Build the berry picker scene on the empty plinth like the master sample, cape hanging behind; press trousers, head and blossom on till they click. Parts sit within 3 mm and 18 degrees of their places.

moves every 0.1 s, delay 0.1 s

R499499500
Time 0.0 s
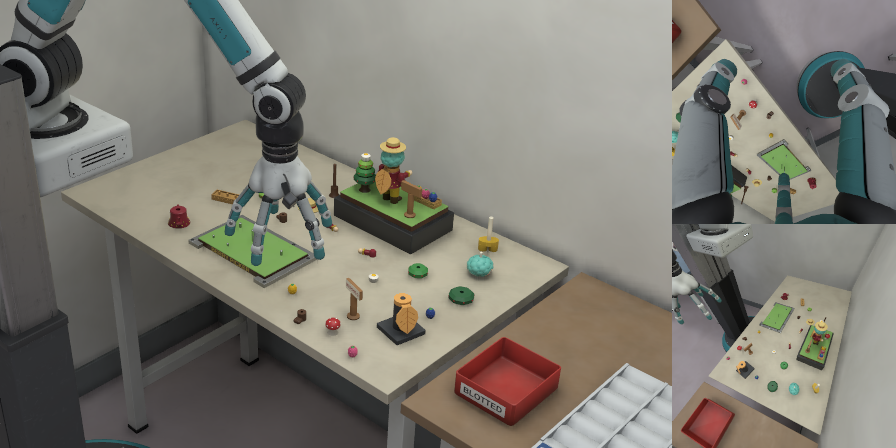C531 R478722618500600500426500567158t500410647i585472647m553573647r447573647l415472647e413584641

Ri502499499l498499499
Ri510497495l490497495
Ri519494489l481494489
Ri518494489l482494489
Ri516495489l484495489
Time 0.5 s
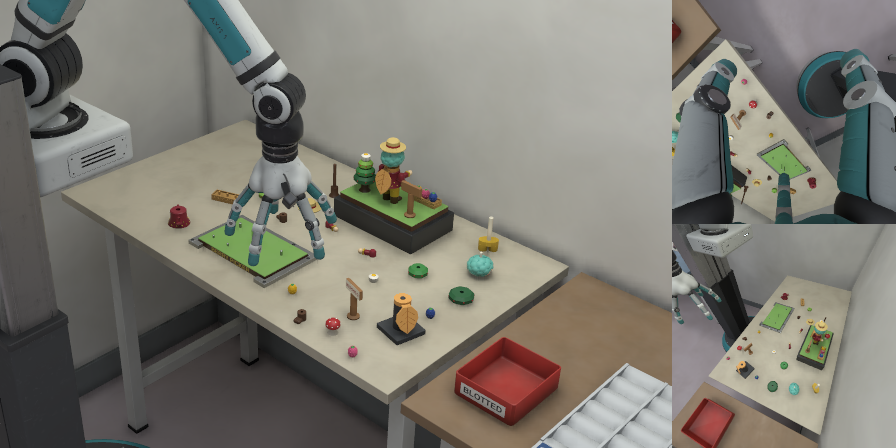C531 R478722618500600500426500567158t500410647i598468640m553573647r447573647l402468640e413584641

Ri512496491l488496491
hold
hold
hold
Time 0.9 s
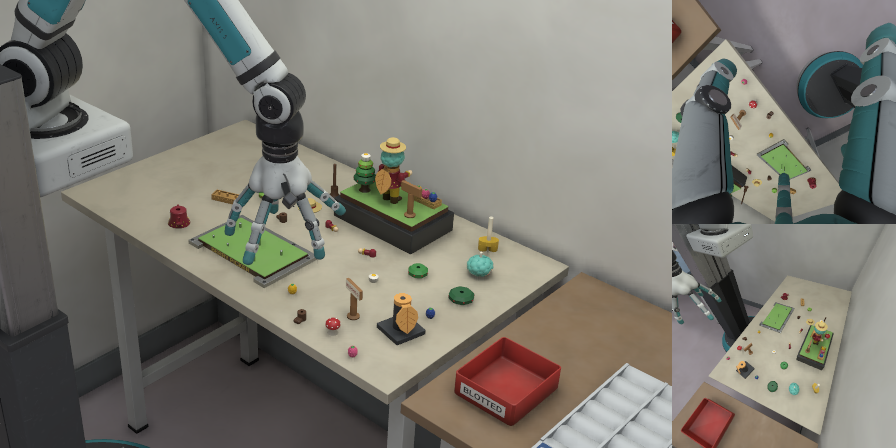C531 R478722618500600500426500567158t500410647i612463630m553573647r447573647l388463630e413584641

B500496500
B501487500
B502474500
B503462500
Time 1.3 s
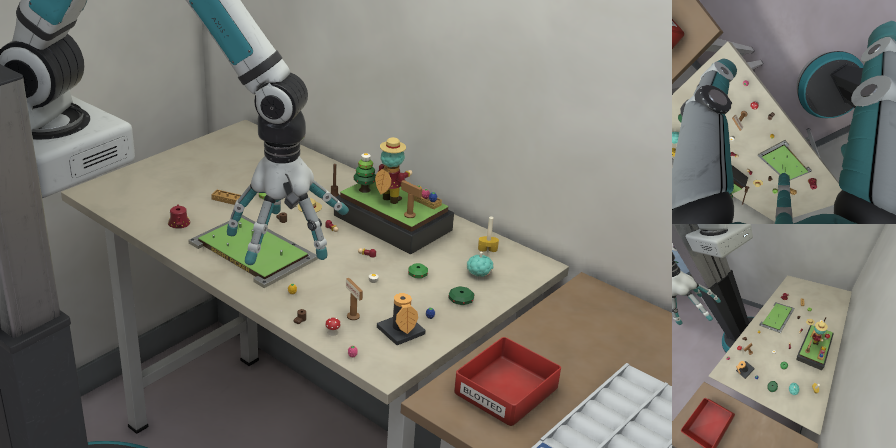C531 R480721617500600500426500567158t500410647i613463629m553573647r447573647l387463629e415584639

B503453500
B504447500
B504444500
B504445500
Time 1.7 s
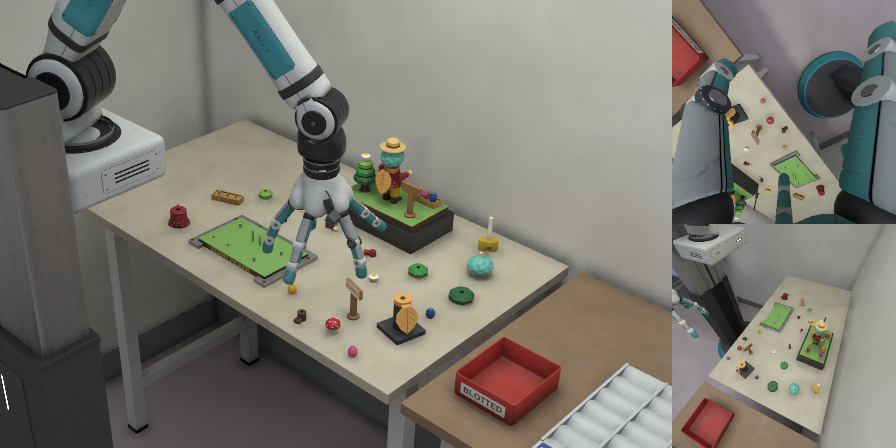C531 R498722603500600500426500567158t500410647i613463629m553573647r447573647l387463629e430584627

B504449500
B503455500
R498499502 B502464500
B502475500
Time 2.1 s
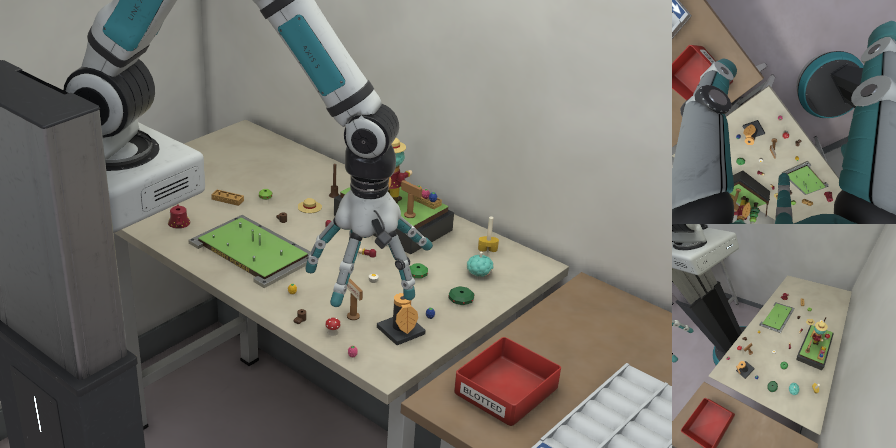C531 R515722589500600500426500567158t500410647i613463629m553573647r447573647l387463629e448584613

B501488500
hold
hold
hold
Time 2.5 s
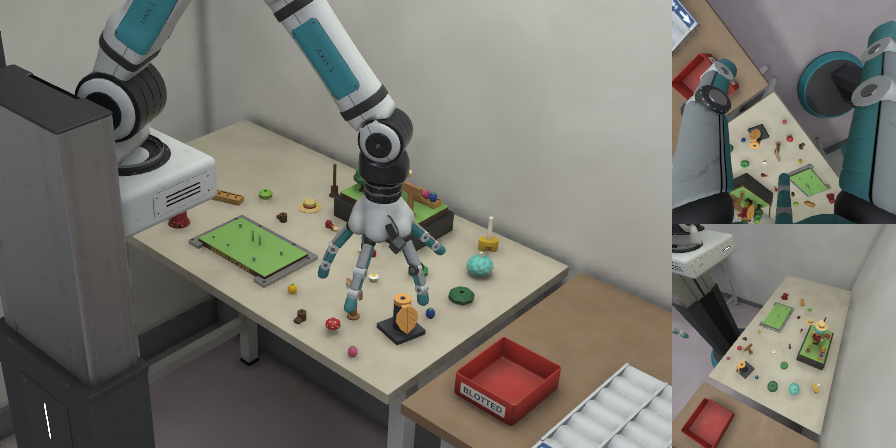C531 R519722586500600500426500567158t500410647i613463629m553573647r447573647l387463629e453584609

hold
hold
hold
hold
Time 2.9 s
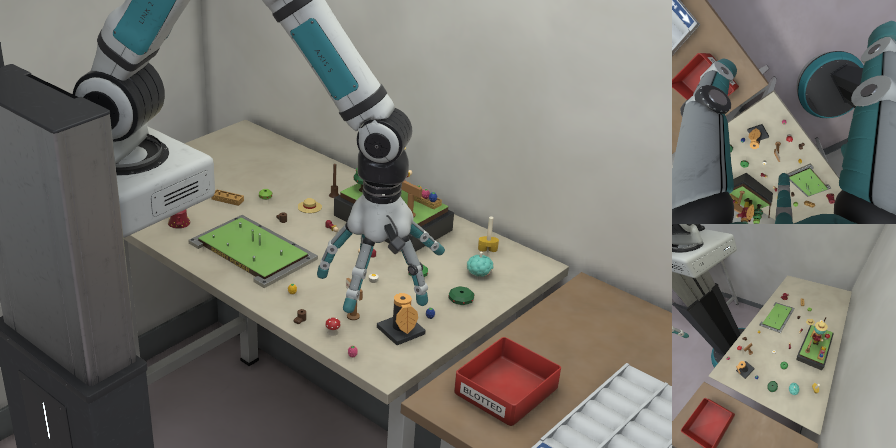C531 R519722586500600500426500567158t500410647i613463629m553573647r447573647l387463629e454584608

hold
R499500500
R499503500e500504500
R499509500e500510500
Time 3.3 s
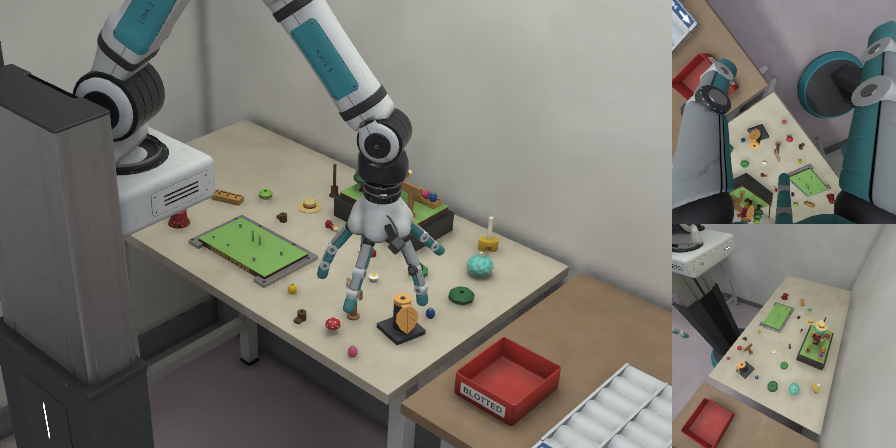C531 R519722586500600500426500567158t500410647i613463629m553573647r447573647l387463629e454584608

R499515501e500516500
R499521501e501520500
R500525500e503523499
R500524500e503523499
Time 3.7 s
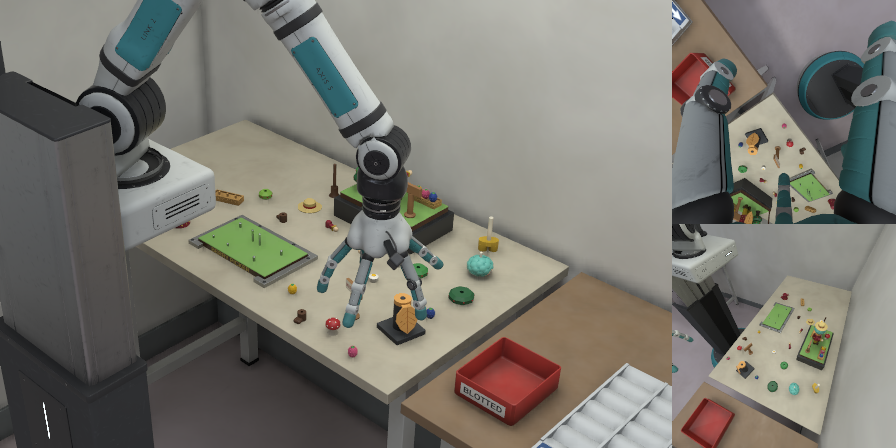C531 R519731586500600500426500567158t500410647i613463629m553573647r447573647l387463629e454591608

R499521500e500521500
R499519500e499520500
R499518500e499520500
R499519501e499520500
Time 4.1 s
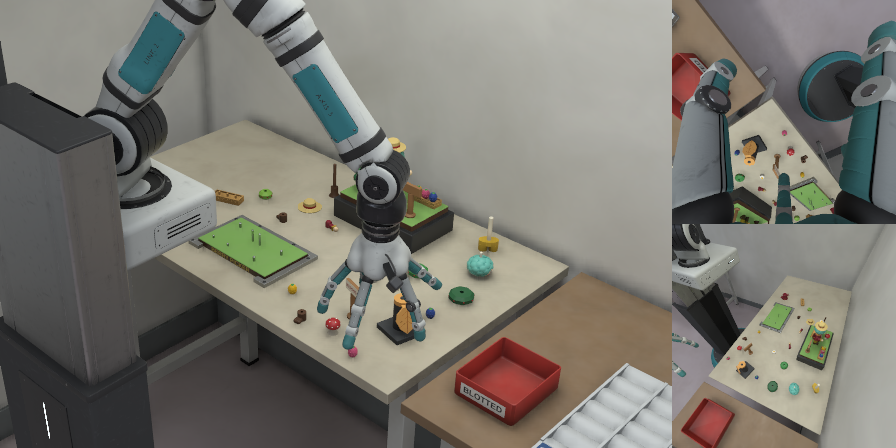C531 R519740586500600500426500567158t500410647i613463629m553573647r447573647l387463629e455600608

R499521501e500521500
R499521500e501521500
R499518500e500520500
R499518500e500519500
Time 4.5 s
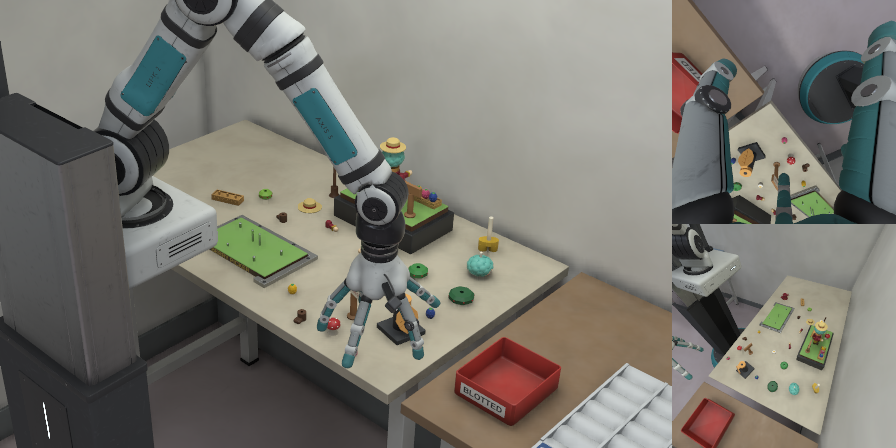C531 R519750586500600500426500567158t500410647i613463629m553573647r447573647l387463629e455610608

R499518500e500519500
R500518500e499519500
R500514501e497518501
R499508501e496513502
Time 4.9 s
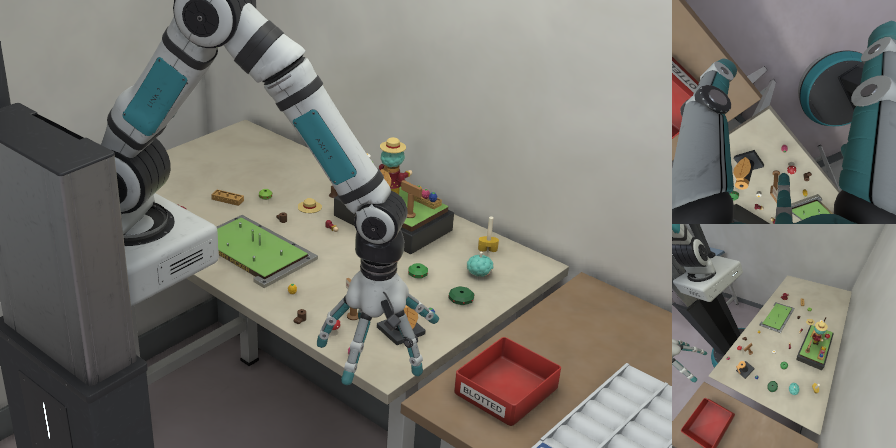C531 R519758586500600500426500567158t500410647i613463629m553573647r447573647l387463629e455618608

R499502500
hold
hold
hold
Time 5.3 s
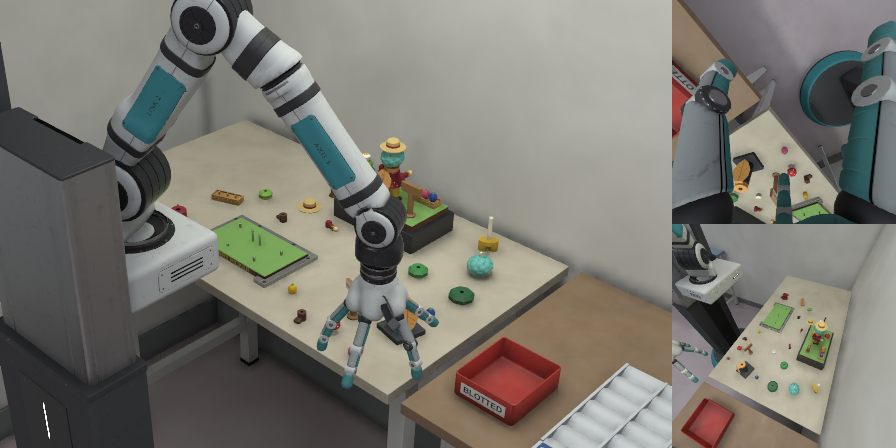C531 R519759586500600500426500567158t500410647i613463629m553573647r447573647l387463629e454621608

hold
R496498511500503500500t500503500m498498500r502498500
R493497523500507500500t500506500m496495500r504495500
R489497535500510500500t500509500m495493500r505493500
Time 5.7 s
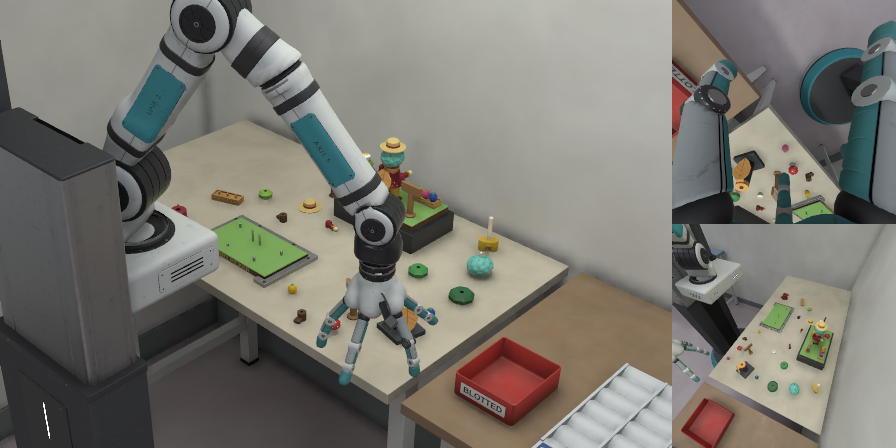C531 R518759589500600500428500570158t500412647i613463629m552571647r448571647l387463629e453621609

R487498543500513500500t500510500m494492500r506492500
R485498548500514500500t500509500m494492500r506492500
R485498550500515500500t500507500m494491500r506491500
R485499550501515500500t500506500m494491500r506491500
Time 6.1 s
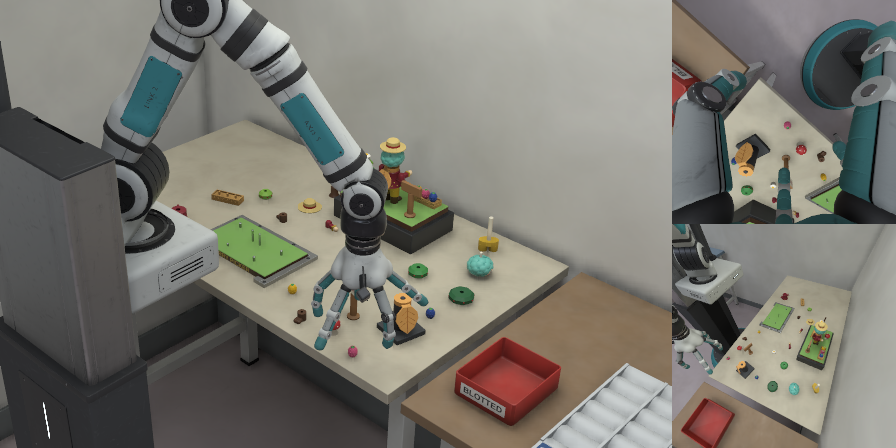C531 R512758609500600499444500583135t500424647i613463629m544561647r456561647l387463629e448618617

R485500550501515500500t500506500m494491500r506491500
R485500550501516500500t500506500m494491500r506491500
R485500550501516500500t500507500m494491500r506491500
R486500550501515500500t500508500m493491500r507491500
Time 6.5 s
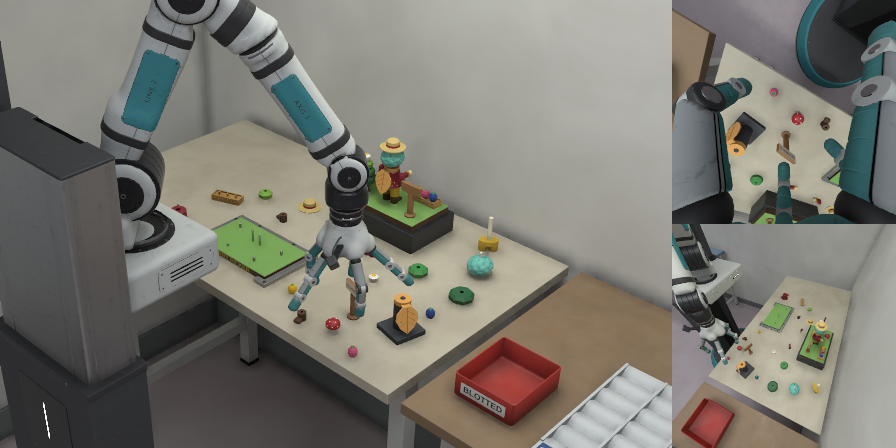C531 R505758631500600499465501594113t500432647i613463629m537550647r463550647l387463629e443615625

R486501550501515500500t500508500m493491500r507491500
R485502550501515500500t500508500m493491500r507491500
R485503550501515501500t500508500m493491500r507491500
R486505550501515501500t500508500m493490500r507490500
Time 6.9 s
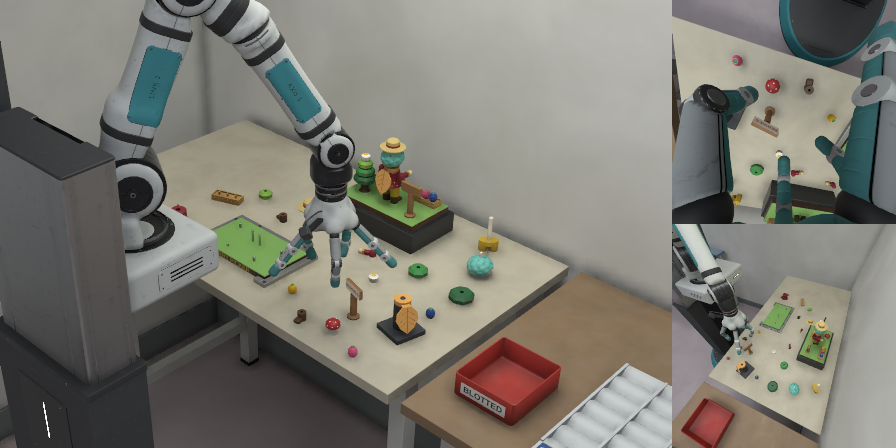C531 R498759654500600499488501599088t500442647i613463629m529540647r471540647l387463629e440615632

R486508550501515500500t500509500m493490500r507490500
R486509549501515500500t500510500m493490500r507490500
R486509549501515500500t500511500m496495500r504495500
R486508550501515500500t500511499m497496499r503496499
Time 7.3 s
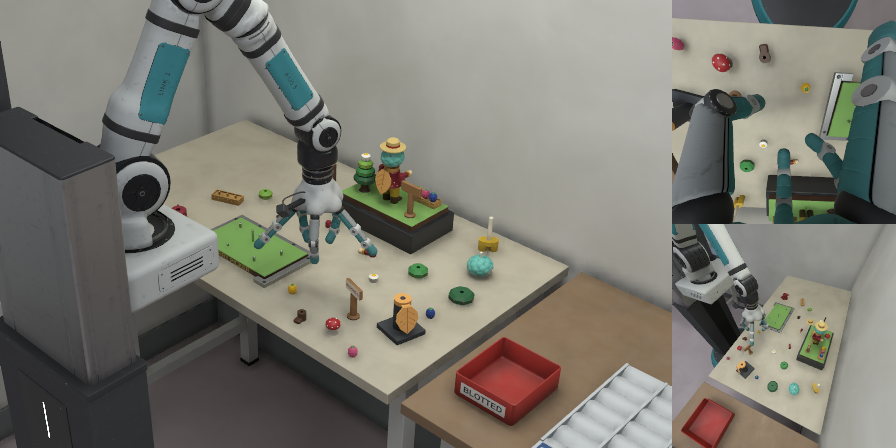C531 R492762676500600499511501599062t500453647i613463629m521528647r479528647l387463629e442617641

R486509549501515500500t500511499
R486510549501515500500t500505500
R487510549501515501500t500508497i499501501m494492497r506492497l501501501
R487510549501515501500t500500501i500500499m500499500r500499500l500500499
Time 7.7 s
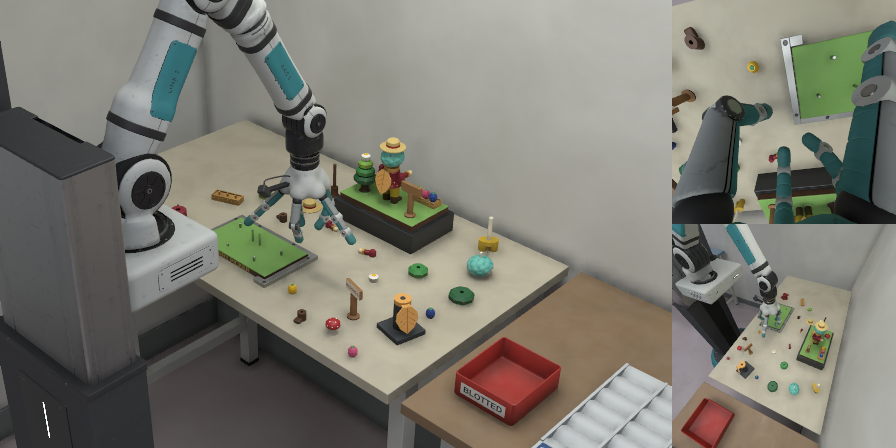C531 R485767698500600499534501594050t500465646i613463629m519526646r481526646l387463629e443621653

R486510549501515500500t500503501i500500499l500500499
R486510548501515500500t500501501i501500499m501502501r499502501l499500499
R486511548501515500500t500513495i499500501m493491496r507491496l501500501
R486512548501515500500t500501500i500500501m500501501r500501501l500500501
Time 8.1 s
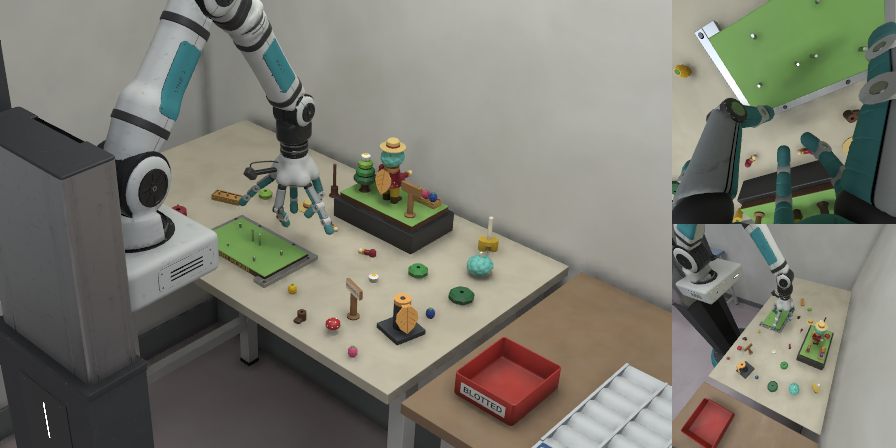C531 R479771720500600499555501583045t500468646i613464629m518524646r482524646l387464629e443628666

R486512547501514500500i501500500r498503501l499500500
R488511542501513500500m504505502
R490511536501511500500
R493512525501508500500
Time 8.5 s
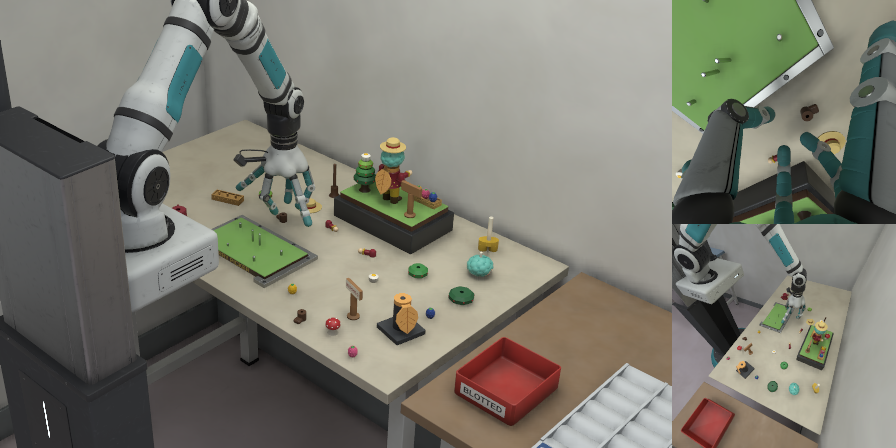C531 R473777741500600499571501570045t500469647i613464629m518524647r482525646l387464629e442637679

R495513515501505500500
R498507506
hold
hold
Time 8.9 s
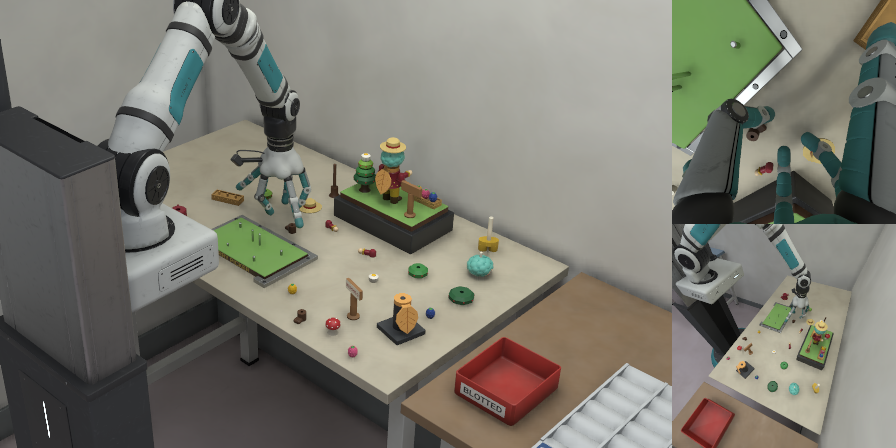C531 R471782747500600499576500565046t500469647i612464630m518525647r482525646l388464630e442643685

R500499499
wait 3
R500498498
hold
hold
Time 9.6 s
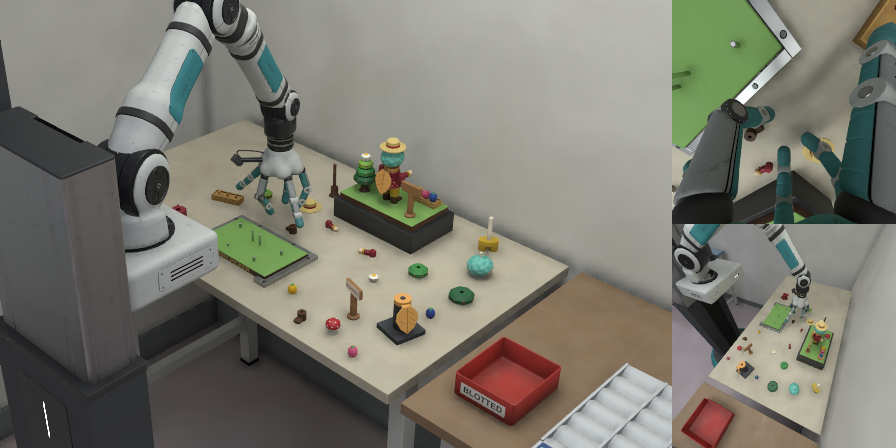C531 R471782747500600500576500565046t500469647i612464630m518525647r482525646l388464630e442643685

hold
R504496491500499500500
R508493483500498500500
R512494477501497500500
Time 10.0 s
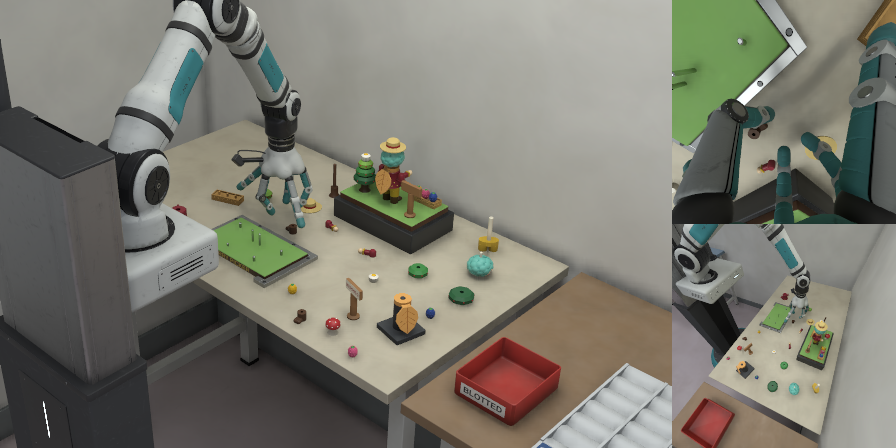C531 R472780745500600500575500566046t500469647i612464630m518525647r482525646l388464630e442642684

R513498476501496500500
R511503479500497500500
R507505485499498500500
R503503492
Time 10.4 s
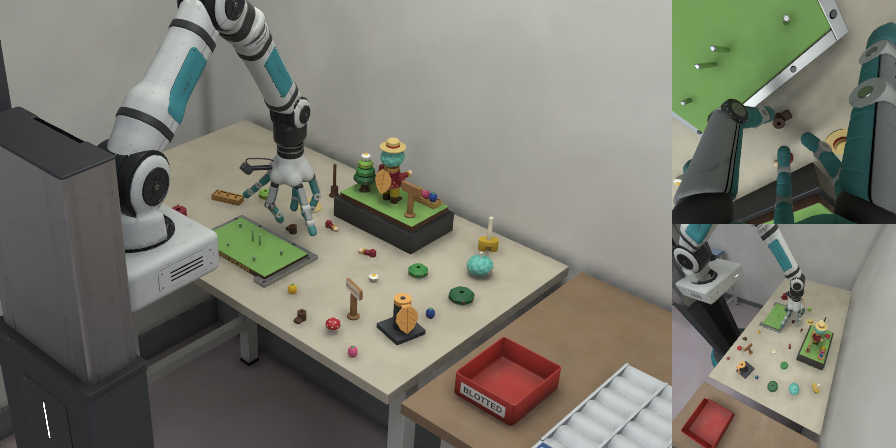C531 R477781736500600500572500570046t500469647i612464630m518525647r482525646l388464630e445639680

R501500497500499500500
hold
hold
R500505500t500502500m499499500r501499500
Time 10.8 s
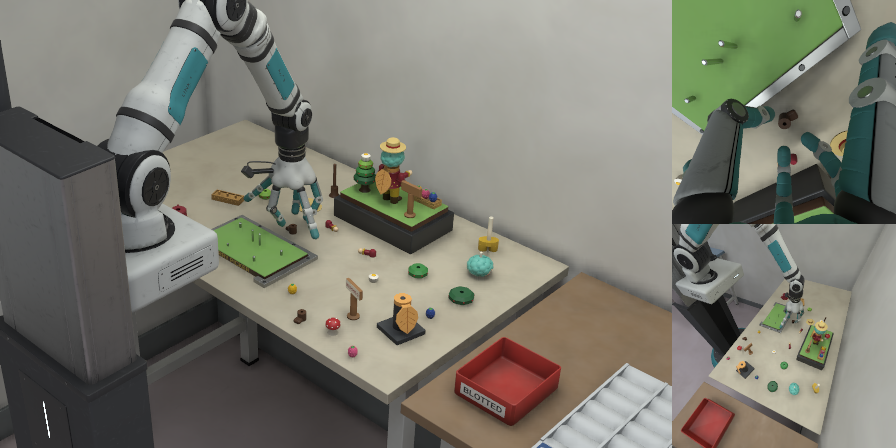C531 R478781735500600500571500570046t500469647i612464630m518525647r482525646l388464630e446639679

R501511500t500505500m497496500r503496500
R501512499t500508500m495493500r505493500
R500509498t500510500m494491500r506491500
R499504499t500511500m493491500r507491500
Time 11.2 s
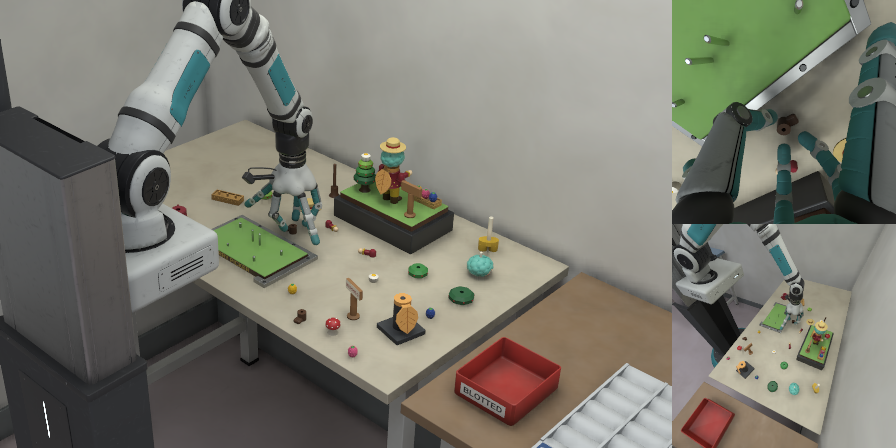C531 R478786735500600500571500570035t500475647i612464630m515520647r485521647l388464630e447642681

R500501499t500511500m493491500r507490500
Rt500503498i500499500m498497498r502497498l500499500
Rt500501499m499499499r501499499
Rt500504498m498497498r502497498
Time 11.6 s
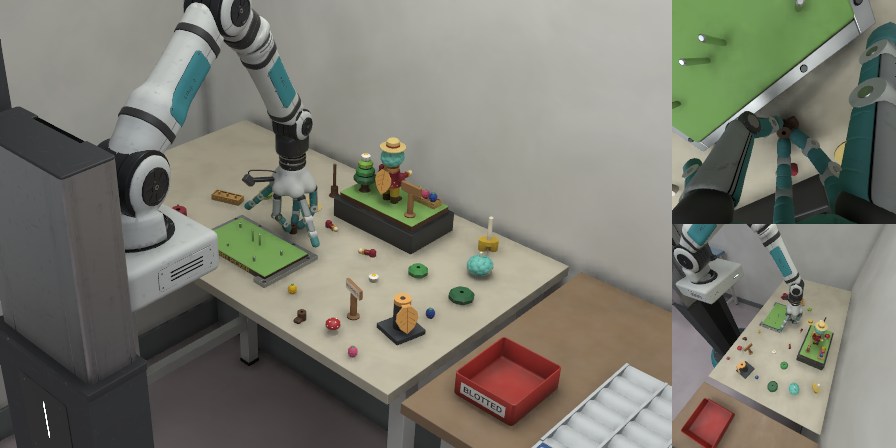C531 R478787735500600500571500570017t500484646i612463630m510513647r490513646l388463630e447642682

Rt500508497i498501502m496494498r504495498l502501502
Rt500511495i495502505m494492496r506492496l505502505
Ri493503506l507503506
Ri493502506m494492495l507502506
